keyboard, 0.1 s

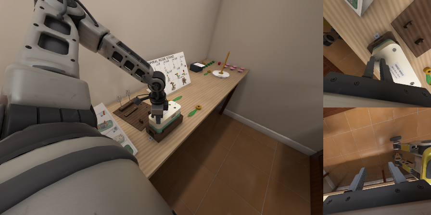R 346 206 -22, 0 100 0, -71 0 -71, 60. L -16 401 354, 1 100 0, 3 0 100, 16. Base. Head 45 42. Camera 551, 0 67 74, 100 0 0

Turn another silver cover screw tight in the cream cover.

L> q13
